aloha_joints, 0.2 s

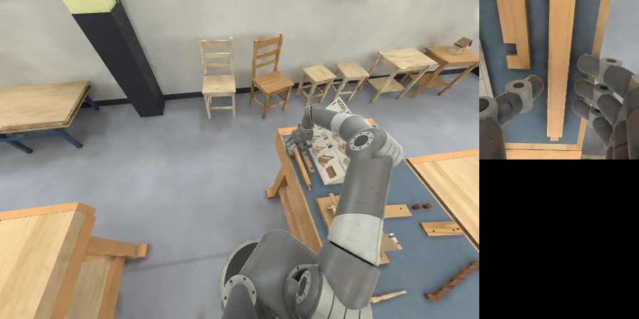R joints -9 70 33 62 -56 68 -111, 694 303 39, 0 0 -100, -72 69 0, 36, tips 0 -31 176, 30 29 178, 0 29 178, -30 29 178. Torso joints 873. Base. Camera -5 200 868, 42 33 -84, 62 -78 0
[-0.153, 1.222, 0.582, 1.089, -0.981, 1.181, -1.932, 0.24, 0.000, -0.031, 0.176, 0.030, 0.029, 0.178, 0.000, 0.029, 0.178, -0.030, 0.029, 0.178, 0.873, 0.000, 0.000, 0.000]

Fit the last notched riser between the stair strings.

[-0.155, 1.235, 0.578, 1.087, -0.981, 1.164, -1.923, 0.24, 0.000, -0.031, 0.175, 0.030, 0.029, 0.178, 0.000, 0.029, 0.178, -0.030, 0.029, 0.178, 0.873, 0.000, 0.000, 0.000]
